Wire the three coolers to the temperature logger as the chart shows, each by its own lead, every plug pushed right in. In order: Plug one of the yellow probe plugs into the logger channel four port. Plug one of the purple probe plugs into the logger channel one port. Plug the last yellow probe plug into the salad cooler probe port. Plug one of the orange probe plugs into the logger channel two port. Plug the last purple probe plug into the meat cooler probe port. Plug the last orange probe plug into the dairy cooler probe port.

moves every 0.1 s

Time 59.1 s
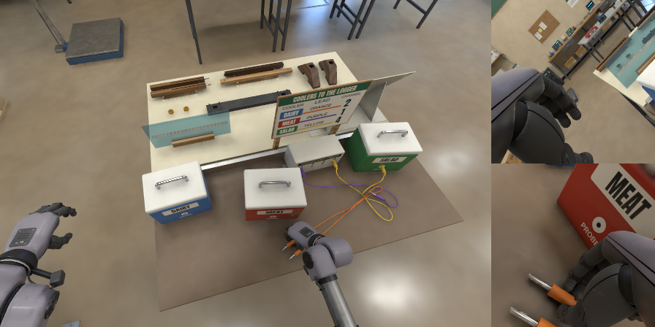C560 R543716290498600495444503583013t515533624i522562625m505559624r489540566l473538560e566652195 L382646290483592535506536407040t515481624i523425626m505426625r487425622l466425610e393629171 E485560

Rt500504500i500496500m500497501
R500503498t500504500i500496500m500496501
Rt500499500i500500501m500496500
Rt500503499i500499500m500500499
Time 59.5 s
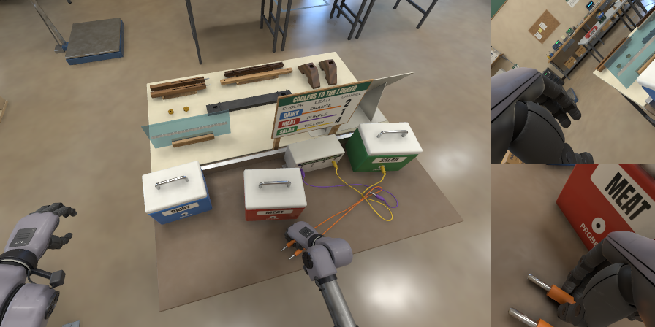C560 R543716291498600495444503583010t515533625i522560626m505556625r489540566l473538560e566652195 L382646290483592535506536407040t515481624i523425626m505426625r487425622l466425610e393629171 E485560

Rt501510497i500497499m500499499r500500498l500500498
Rt501516495i500495498m500497498r500500497
Ri500494497m500495497r500500497l500500497
R501500498i499493498m500494498r500500497
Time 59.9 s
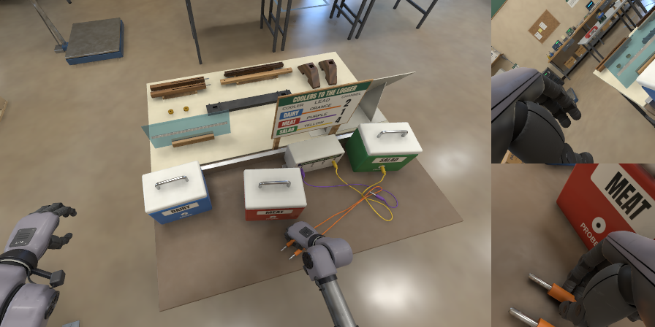C560 R543716290498600495444503583007t515536624i522560625m505557624r489540563l473538557e566652195 L382646290483592535506536407040t515481624i523425626m505426625r487425622l466425610e393629171 E485560

R501496498m500494498r500500497l500500498
R501487499r500500497l500500498
R500479501t502514495r500500497l500500498
R500477501
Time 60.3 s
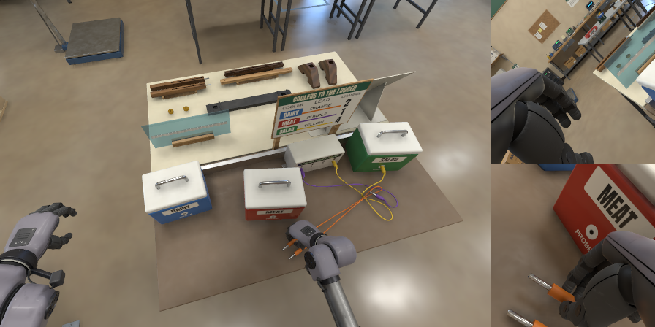C560 R543710290498600495444503583007t515536624i522560626m505557625r489540559l473538554e567651195 L382646290483592535506536407040t515481624i523425626m505426625r487425622l466425610e393629171 E485560

R500479501r500501497l500501498
R500488500
hold
Rm500493497r500501499l500501498
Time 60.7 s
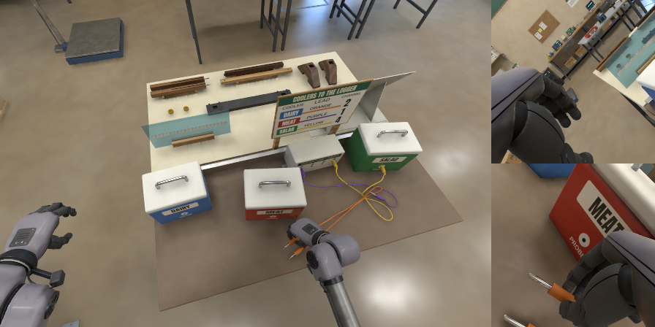C560 R543706290498600494444503583007t515536624i522560626m505557625r488541557l473539553e567651194 L382646290483592535506536407040t515481624i523425626m505426625r487425622l466425610e393629171 E485560

hold
hold
hold
R505497497500504500500
R510494494499510500500
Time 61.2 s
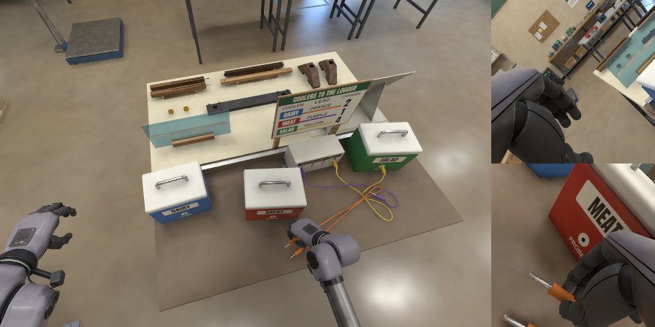C560 R544706290498600494444503583007t515536624i522560626m505557625r488542556l472540551e567651193 L382646290483592535506536407040t515481624i523425626m505426625r487425622l466425610e393629171 E485560

R516491491499514499500
R519490492499516499500
R521490495499517499500
R523489499498518499500
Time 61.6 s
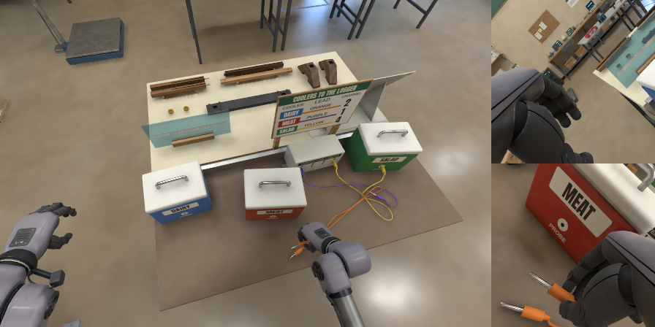C560 R552701287497600493467505594007t515536624i522560626m505557625r488542556l472540551e571648187 L382646290483592535506536407040t515481624i523425626m505426625r487425622l466425610e393629172 E485560

R523491503498518499500
R522493508499518499500
R520494512499518499500
R519495516498518499500
